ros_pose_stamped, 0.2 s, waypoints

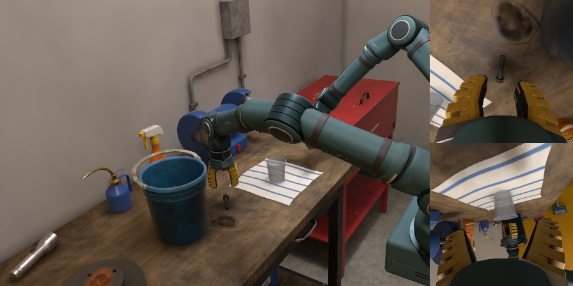R 605 -169 112, 27 76 -59, -94 33 0, 81. L 698 144 84, 0 0 -100, 80 61 0, 44. Camera -59 1040 758, 60 -69 -41, -78 -61 -11
right_pose: {position: {x: 0.6052, y: -0.1690, z: 0.1116}, orientation: {x: -0.517, y: 0.726, z: 0.262, w: 0.370}}
right_gripper: {position: 0.0811}
left_pose: {position: {x: 0.6981, y: 0.1442, z: 0.0836}, orientation: {x: 0.444, y: 0.896, z: -0.001, w: 0.000}}
left_gripper: {position: 0.0436}

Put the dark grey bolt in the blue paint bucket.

right_pose: {position: {x: 0.6051, y: -0.1691, z: 0.1115}, orientation: {x: -0.517, y: 0.726, z: 0.262, w: 0.370}}
right_gripper: {position: 0.0806}
left_pose: {position: {x: 0.6978, y: 0.1433, z: 0.0716}, orientation: {x: 0.440, y: 0.898, z: -0.001, w: 0.000}}
left_gripper: {position: 0.0422}
